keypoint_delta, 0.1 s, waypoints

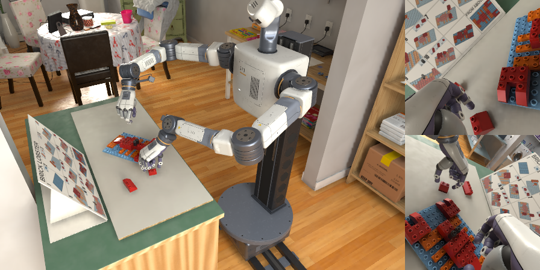R -324 761 1175, 0 100 0, -10 0 -99, 21, tips 17 22 107, 17 72 108, 6 44 74, -10 40 66, -21 39 60. L -216 846 954, 0 100 0, 95 0 31, 29, tips 15 -16 124, 15 -77 125, 6 -43 74, -10 -40 66, -22 -39 59. Base. Camera 888, 0 58 81, 100 1 0

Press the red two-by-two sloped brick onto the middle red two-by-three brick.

R500500499501500505500500496t500499500i499500500m500500500r500500500l500500500 L501513499499500500499500499t500500500m500500500r500500500l501500499 B500500500
